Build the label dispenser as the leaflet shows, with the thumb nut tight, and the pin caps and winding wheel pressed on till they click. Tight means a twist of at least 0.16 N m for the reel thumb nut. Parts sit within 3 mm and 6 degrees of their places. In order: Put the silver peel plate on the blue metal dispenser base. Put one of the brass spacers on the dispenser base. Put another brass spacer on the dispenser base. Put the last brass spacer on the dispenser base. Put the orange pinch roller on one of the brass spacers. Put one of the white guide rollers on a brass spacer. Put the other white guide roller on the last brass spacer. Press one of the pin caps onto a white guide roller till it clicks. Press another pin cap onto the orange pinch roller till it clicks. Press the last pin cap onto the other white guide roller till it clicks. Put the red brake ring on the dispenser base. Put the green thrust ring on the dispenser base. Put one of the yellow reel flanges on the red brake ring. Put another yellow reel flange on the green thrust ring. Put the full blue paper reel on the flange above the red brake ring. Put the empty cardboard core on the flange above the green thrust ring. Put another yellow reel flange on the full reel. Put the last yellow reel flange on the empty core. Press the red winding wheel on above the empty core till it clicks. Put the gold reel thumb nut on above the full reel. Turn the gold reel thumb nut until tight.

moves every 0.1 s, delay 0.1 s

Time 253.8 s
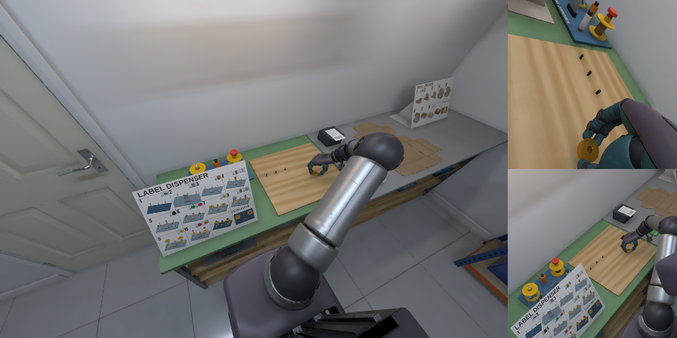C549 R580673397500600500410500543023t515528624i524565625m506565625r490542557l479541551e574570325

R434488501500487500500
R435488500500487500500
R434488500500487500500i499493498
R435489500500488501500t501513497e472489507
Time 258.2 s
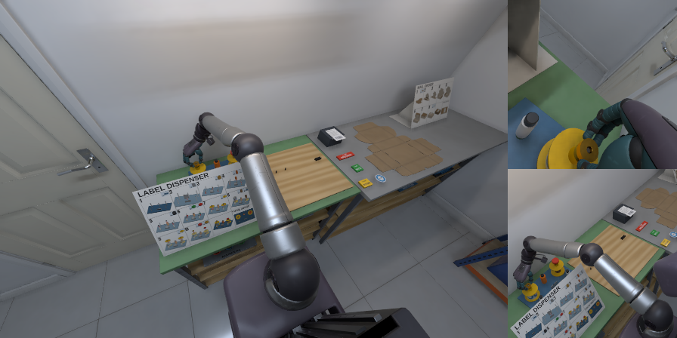C549 R425661402500600499410500457022t515527624i524565625m506564625r490543556l478541551e498586347

R501499499501562500500
R501500498501566500500e480448455
R501500498501566500500
R501500499501561501500
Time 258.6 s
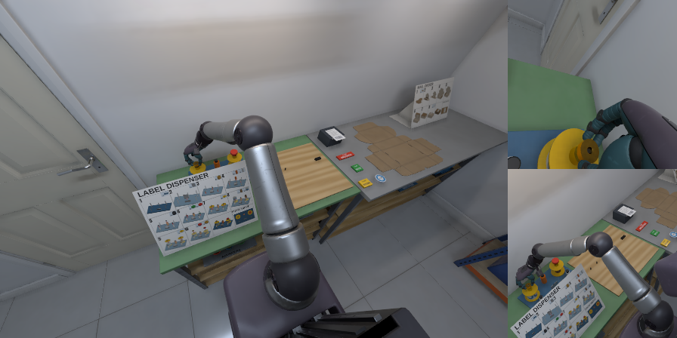C549 R425661402501600499404501527022t514527624i524564625m506564625r490543556l478541551e499566337

R501500499501555501500
R501500499501551500500
R501499499501549499500
R501499499501549499500t505519495m500491497
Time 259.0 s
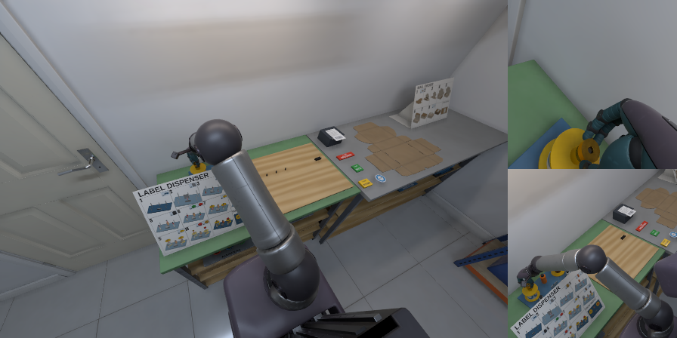C549 R425661402500600499444501583022t513528624i524564625m506565625r490543556l478541551e479560317

R501499500501552499500
R501498500501558499500
R500498499501563499500
R499498499501566499500
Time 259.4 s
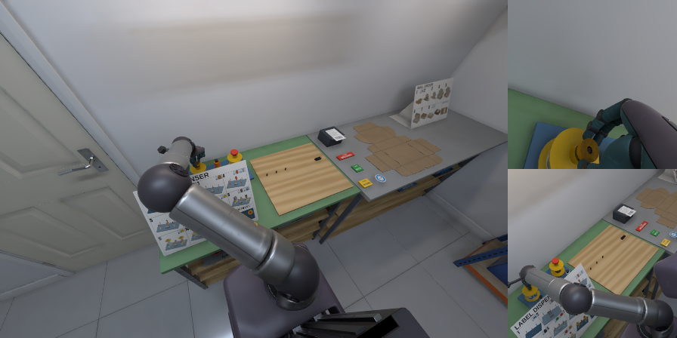C549 R426661402499600498503502600022t515527624i524564625m507565625r490543556l478541551e454574298

R500498499501564498500
R500498499501558498500
R500499499500552499500
R501499498500537499500t502509498i499496499m500496499
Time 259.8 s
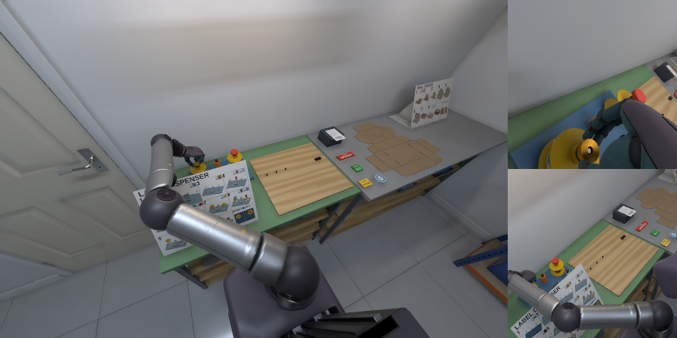C549 R426661402499600500571501570022t513527624i524564625m507565625r490543556l478541551e447596302

R501499498500518499500t501499500i500500499m500499500
R500499498500494500500t501497500i500502500m500502500
R500499498499472500500t501495500i500504500m500504500e487485466
R501499498499457500500t501495500i500506500m500505499r500499502l500499501
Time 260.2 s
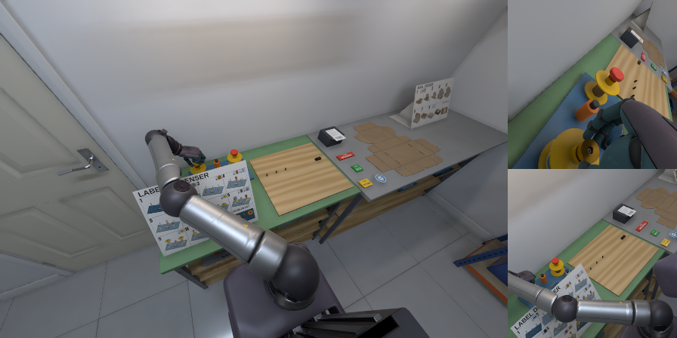C549 R425661402500600500588500548025t513526624i524566625m507567626r490543556l478541551e450602310

R502498499500445500500t501497500i500506500m500504499r500499504l500499503
R503498499501438500500i500503500r500497505l500500505
R503499499501435500500m500500501r500499506l500500504
R503500498501436500500t501501500i500499500
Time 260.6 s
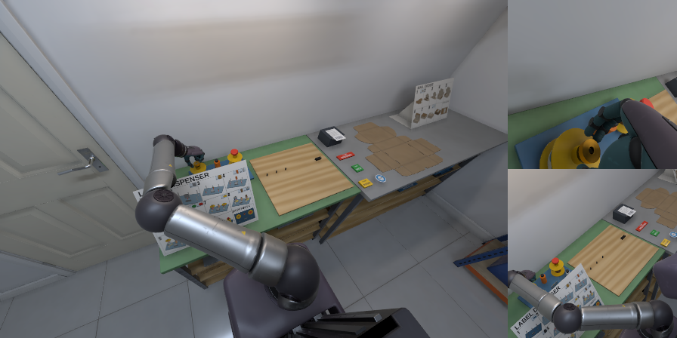C549 R425660402499600499545502589035t514522624i524572625m507572625r490541560l478541554e447589296

R502500498501440500500r500501503l500500502
R501499498501444500500r500500502
R500498498501448501500r500500502l500500502
R500496499501449501500
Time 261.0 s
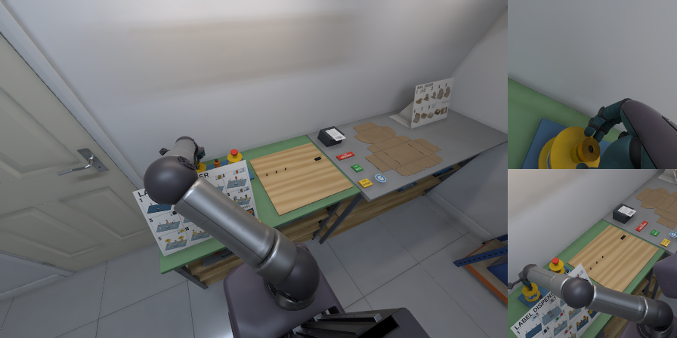C549 R426662402501600498474502596034t515522624i524571625m507571626r490541564l478541557e463566304

R500495500501449502500r500499501l501498502
R500494500501446502500e573504562
R500494501501441502500l501499501e563520559
R500494501500436502500e547536555
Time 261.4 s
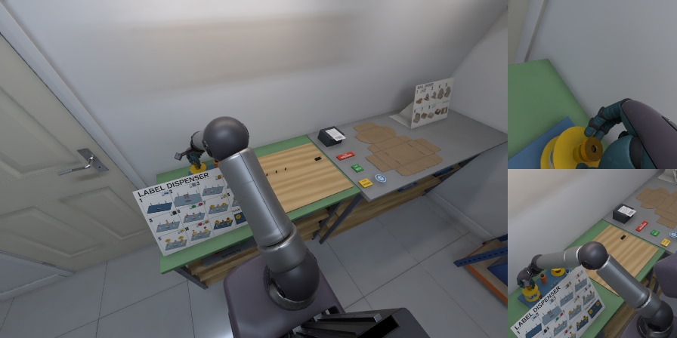C549 R425662401502600499423502563034t515523624i524571625m507571626r490540566l478539559e489560326

R502496502500433502500e529550550
R503497502499436502500t500504500i500495500m500494500e509558541
R503498501499442502500t499500500
R503498500499448502500i500495500m500494500
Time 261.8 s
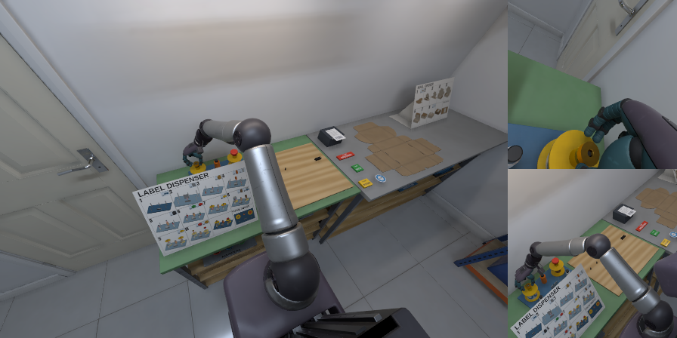C549 R424661401501600501400502491033t516522624i524570625m507570626r490540566l479539559e500574342

R503499500499462501500i500495500m500495500
R503500499499478500500t500504500i500499500m500498499
Rt501511498i499497499m500496498r500501498l500500499
Rt502518496i499493498m499493497r500500497l500500497
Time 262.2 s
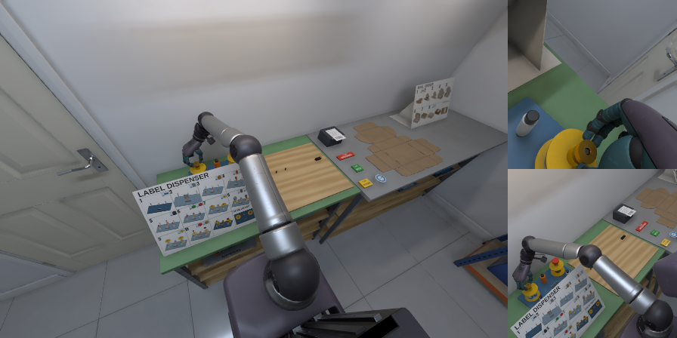C549 R425661401500600500417500445026t515522624i524565626m507563626r490540566l479539559e495592348

Rt502520494i499491497m499491496r500500497l501500497
R502499499500501500500i499491497r500500497
R501499499500512500500i499490497m500490496r500500497l501501498
R501498499500528500500r500500497l500500498
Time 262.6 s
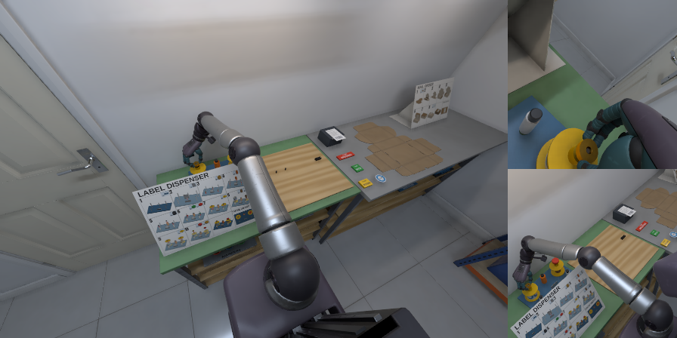C549 R425661401500600500418500443022t515526624i524564625m506563625r490540563l479539557e494593348

R502498499500541500500t502519495r500500497l500500498
R502498499500552500500i498492498r500500497l500500498
R502499498501561500500
R502499498501566500500r500501498l500501498
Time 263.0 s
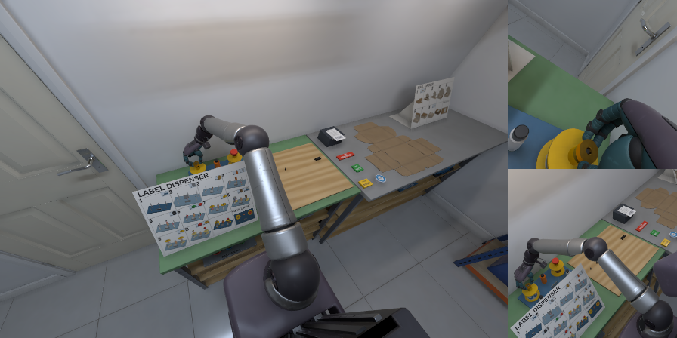C549 R425661401501600499402501482022t514525624i524563625m506562625r490540559l479539554e501577344

R502500498501567500500e465454449
R502500498501562500500
R502500498501556500500t505519495r499501499l500501499
R502500498501552500500
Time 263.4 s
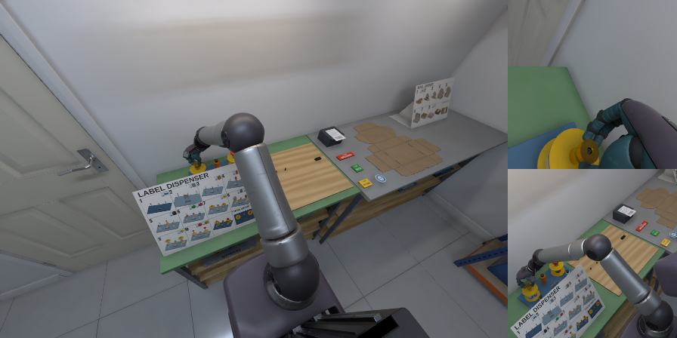C549 R425661402501600499418501557022t513526624i523563625m506563625r491541557l479540552e492561328

R501499498501549500500
R500499498501549500500i499490497r500502499
R500499498501551499500
R499498498501556499500
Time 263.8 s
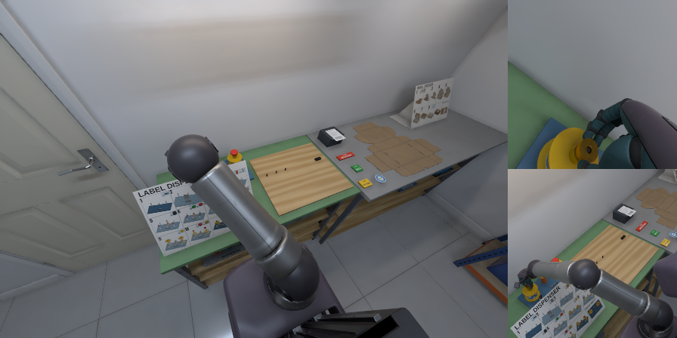C549 R426661402499600499466501594022t515527624i524564625m506563625r490542556l478541551e468563308

R498498498501561499500
R498498498501565499500
R498498498501565498500
R498498498501559498500
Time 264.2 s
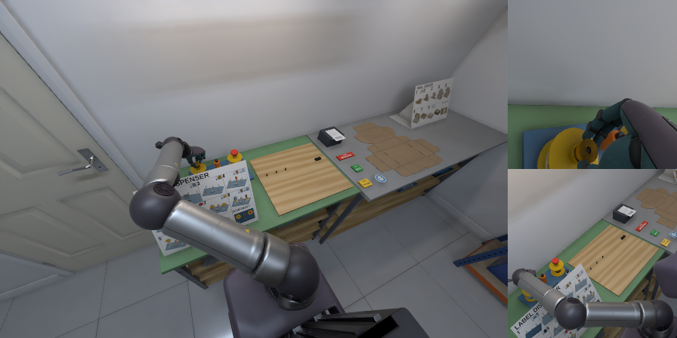C549 R426661402499600499536501593022t514526624i524564625m506563625r490543556l478541551e448585295

R498498499500553499500
R499498498500542499500t503511497i499494498m500493497
R499499498t501502500i500499500m500498500
R499499498500502500500t501498500i500502500m500501500
